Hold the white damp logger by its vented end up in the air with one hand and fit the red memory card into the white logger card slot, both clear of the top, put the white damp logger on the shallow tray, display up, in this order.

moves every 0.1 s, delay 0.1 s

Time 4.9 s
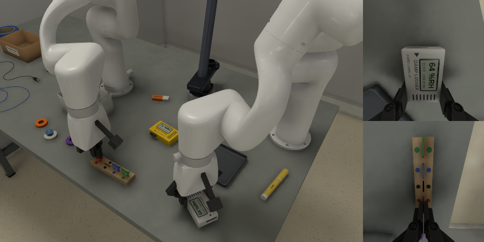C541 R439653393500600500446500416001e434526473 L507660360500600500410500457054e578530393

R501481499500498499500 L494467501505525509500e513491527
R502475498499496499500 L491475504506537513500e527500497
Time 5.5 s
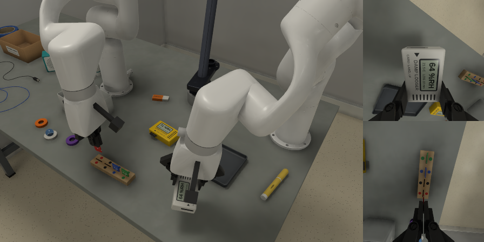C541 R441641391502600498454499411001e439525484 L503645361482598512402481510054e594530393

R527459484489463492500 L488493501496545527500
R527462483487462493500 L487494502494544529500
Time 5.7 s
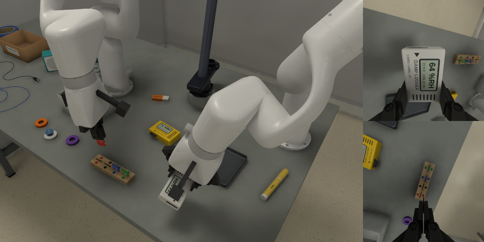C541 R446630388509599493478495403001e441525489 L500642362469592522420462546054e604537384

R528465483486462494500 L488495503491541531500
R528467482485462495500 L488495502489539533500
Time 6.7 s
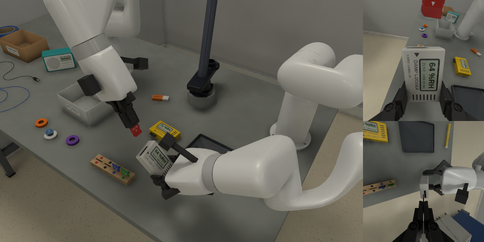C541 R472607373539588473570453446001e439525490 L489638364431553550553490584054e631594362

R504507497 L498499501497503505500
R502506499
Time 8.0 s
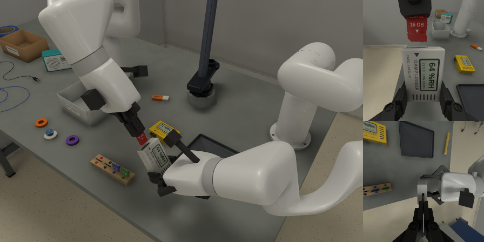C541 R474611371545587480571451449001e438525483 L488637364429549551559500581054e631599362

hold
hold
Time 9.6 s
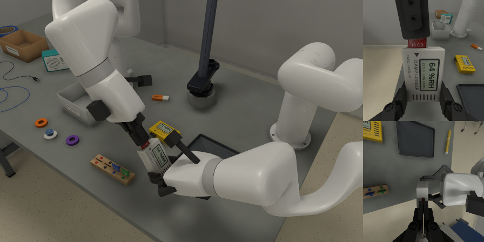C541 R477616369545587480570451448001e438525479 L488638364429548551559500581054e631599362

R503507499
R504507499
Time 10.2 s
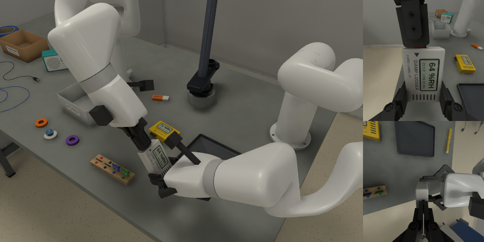C541 R478619368545587480570451448001e438526477 L488638363429549551558500581054e631599362

R500500502
R500499502
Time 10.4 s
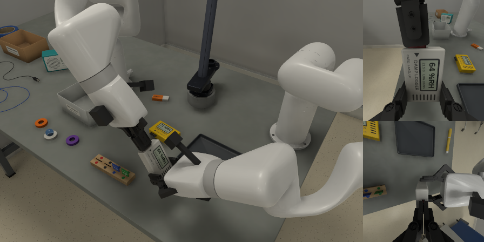C541 R478618368545587480570451448001e438526477 L488638363429549551559500581054e631599362

R500500501
hold
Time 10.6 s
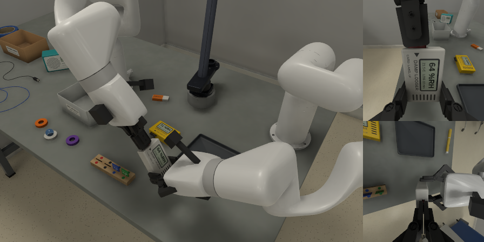C541 R478618368545587480570451449001e438526477 L488638364429548551559500581054e631599362

hold
R501501500500500500510
R501501500500500500507
hold
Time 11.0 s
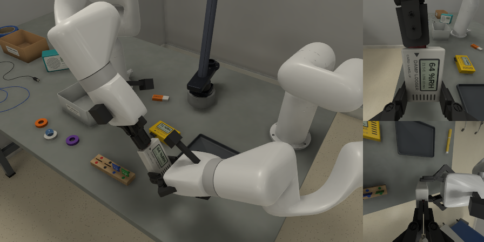C541 R477618368545587480570451448001e438525477 L488638364429548551559500581054e631599362

hold
hold
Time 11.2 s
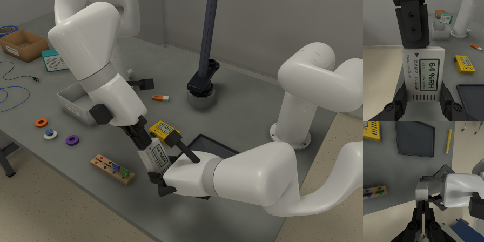C541 R478618368545587480570451449008e438525477 L488638364429548551559500581054e631599362

hold
R498500501
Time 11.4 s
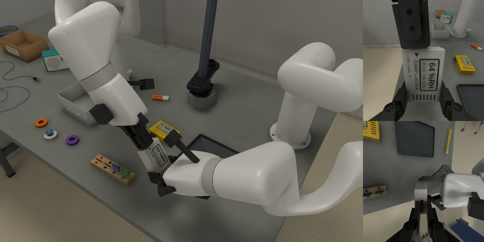C541 R478618368545587480570451449013e438525477 L488638364429549551559500581054e631599362

R497496502
R493488503500500500523 L502499501500500499500
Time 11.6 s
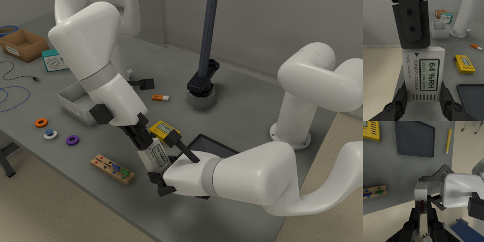C541 R478618368545587480571451449013e438525477 L488638364429549551559500581054e631599362

R488478504 L506501503498500497500
R482469507500500500500 L512502508494500493500e506481505
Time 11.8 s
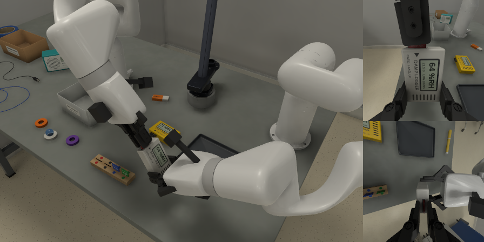C541 R477616369545587480571451449013e438525479 L488637364429549551559500581054e631599362

R476462510 L520503513491500488500
R474461511 L530503520487500482500
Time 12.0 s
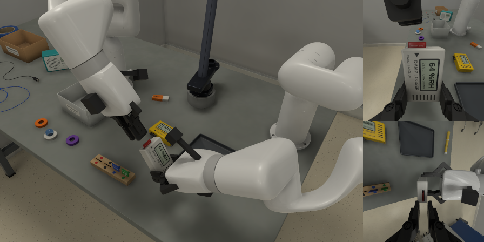C541 R473611370545587480571451449018e438525483 L490638365431553550559500581054e632595363

R475465510 L539504525482500476500
R481474509 L546507530479501471500
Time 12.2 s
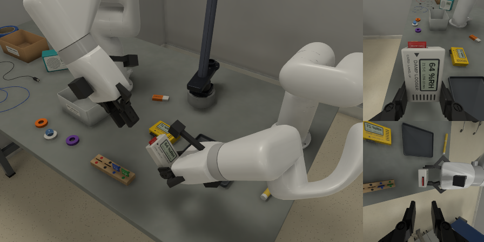C541 R468602372545587479570451449035e438525489 L495638369438564545559500581054e634586366

R487482506 L551509533477501468500
R493490504 L553512533477501468500
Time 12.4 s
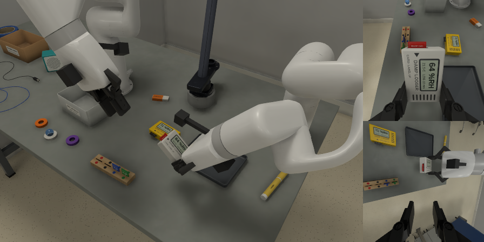C541 R465598374545587479570451449036e438525492 L502639373447577537559501581054e635571373

L551517532478500469500
R498498500 L544522527481500473500
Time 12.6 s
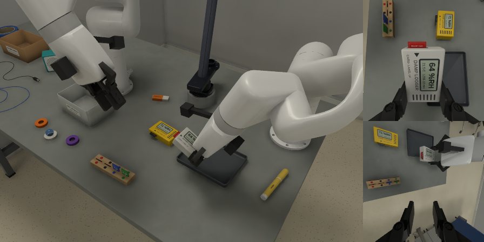C541 R463595375545587480570451449036e438525493 L512641380466591524559501581054e634558382

L531527519487500481500
L517525509493501489500
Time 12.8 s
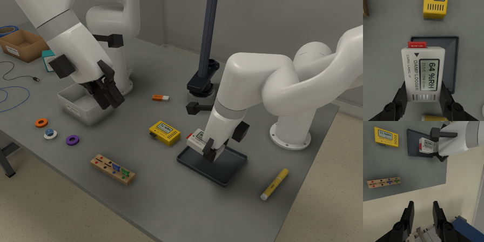C541 R462594375545587480571451449036e438525493 L524646387490599507559501581054e630550387

L507520504
L502512501499500499500
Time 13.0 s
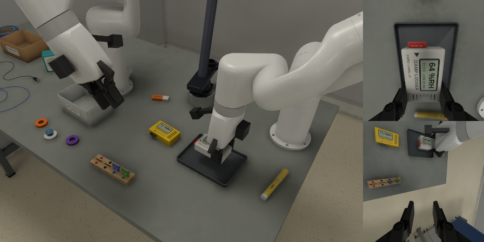C541 R462594375545587480571451448036e438525493 L528651389499600501559500580054e624545388

hold
hold
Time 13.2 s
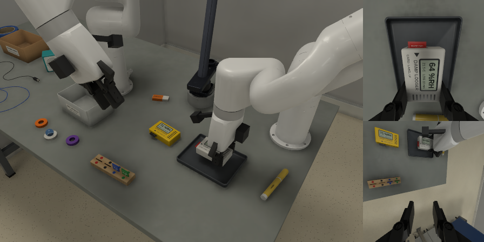C541 R462594375545587480571451448036e438525493 L528654390500600500560500580054e621543388

hold
hold
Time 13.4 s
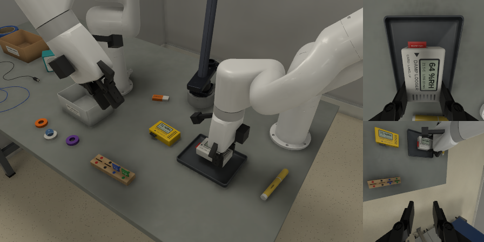C541 R462594375545587480571451448036e438525493 L528655390500600500559500580054e621543388

hold
L499505500
L499510500
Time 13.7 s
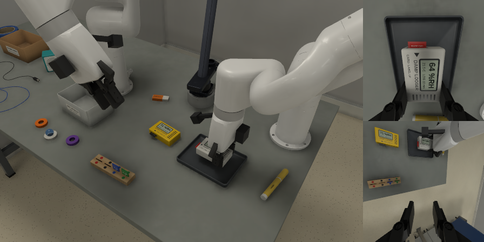C541 R462594375545587480571451448036e438525493 L528654390500600500559500580054e621543388

L500514500
L500514500
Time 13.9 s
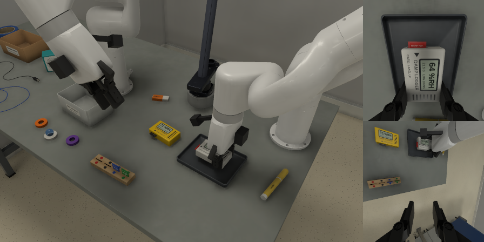C541 R462594375545587480571451448036e438525493 L528656390500600500559500580054e619541387

L500512500
L500507500
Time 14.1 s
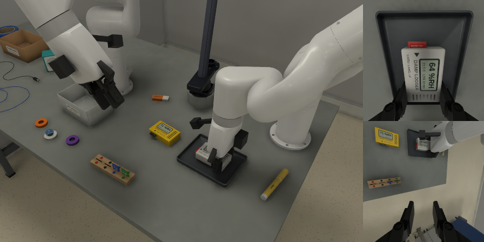C541 R462594375545587480571451448036e438525493 L528660390500600500559500580054e615540387

L500503500
hold
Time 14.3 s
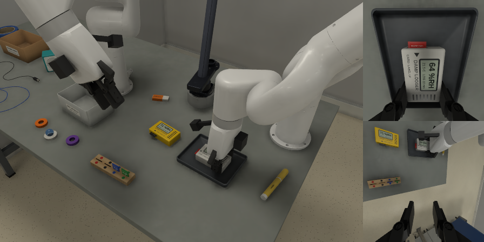C541 R462594375545587480571451448036e438525493 L528661390500600500559500580054e613539387

hold
L500500500
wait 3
L500500500500500500515
hold
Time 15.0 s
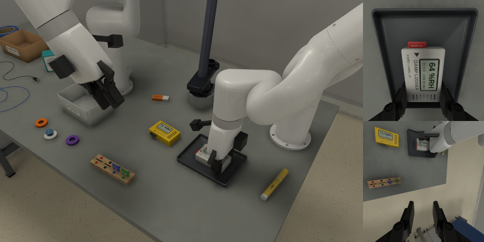C541 R462594375545587480571451448036e438525493 L528661390500600500559500580054e613539387

hold
hold
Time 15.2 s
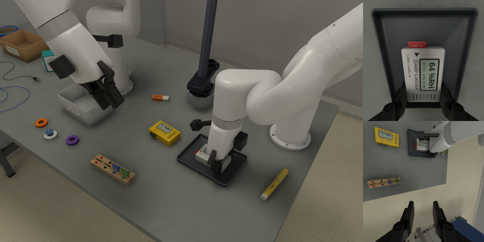C541 R462594375545587480571451448036e438525493 L528661390500600500559500580058e613539387

hold
hold
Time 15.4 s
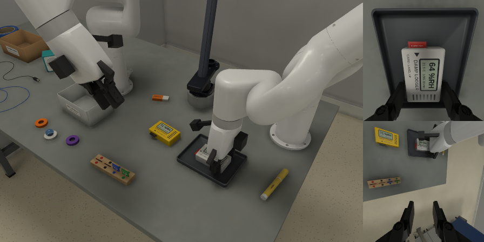C541 R462594375545587480571451448036e438525493 L528661390500600500559500580069e613539387

hold
L500497500
L500493500
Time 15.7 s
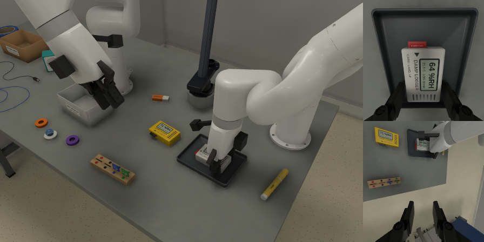C541 R462594375545587480571451448036e438525493 L528661390500600500559500580069e613539387

L500483500
L500474501
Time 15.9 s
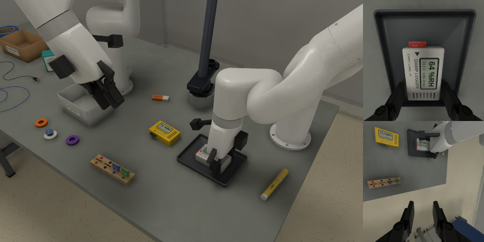C541 R462594375545587480571451449036e438525493 L528660390500600500559500580069e615540387

L500463500
L500456500
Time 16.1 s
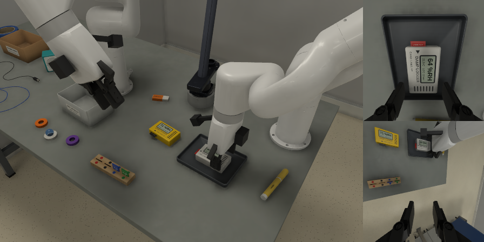C541 R462594375545587480571451449036e438525493 L528655390499600500559500580069e621543387

L500456499
L500462500
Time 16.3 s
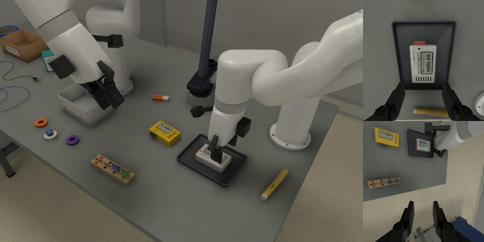C541 R462594375545587480571451448036e438525493 L528649390499600500559501580069e628548388

L500472500
L500482500
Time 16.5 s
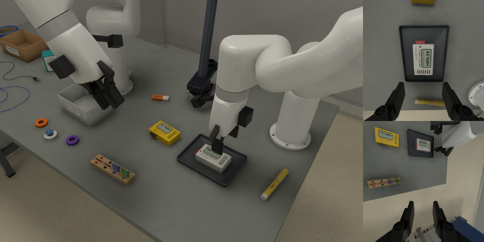C541 R462594375545587480571451448036e438525493 L528641390499600500560501580069e633551389

L500491500
hold
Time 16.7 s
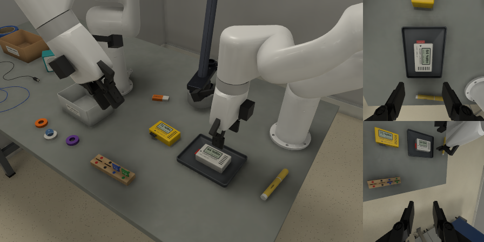C541 R462594375545587480571451448036e438525493 L528635390499600500559501580069e634553388

hold
hold
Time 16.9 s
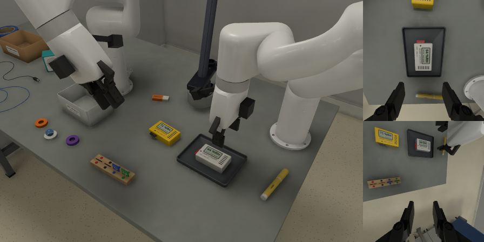C541 R462594375545587480571451448036e438525493 L528634390499600500559500580069e634553388

hold
hold
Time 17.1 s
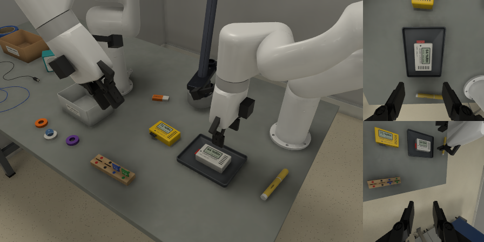C541 R462594375545587480571451448036e438525493 L528634390500600500559500580069e633553388

hold
hold
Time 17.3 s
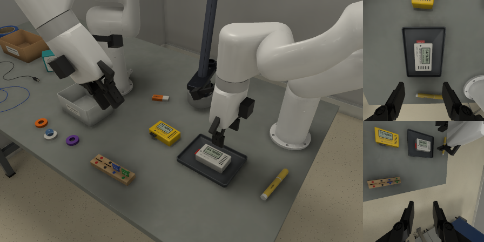C541 R462594375545587480571451448036e438525493 L528634390500600500559500580069e633553388

hold
hold
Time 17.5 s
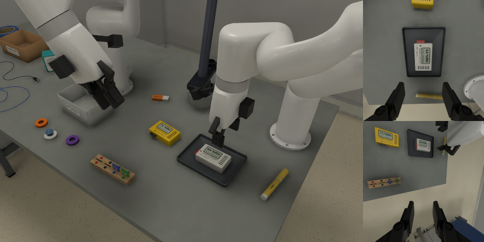C541 R462594375545587480571451448036e438525493 L528634390500600500559500580069e633553388

hold
hold
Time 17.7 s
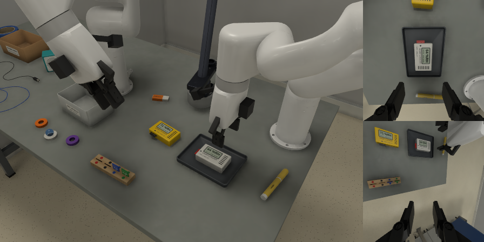C541 R462594375545587480571451448036e438525493 L528634390500600500559500580069e633553388

done
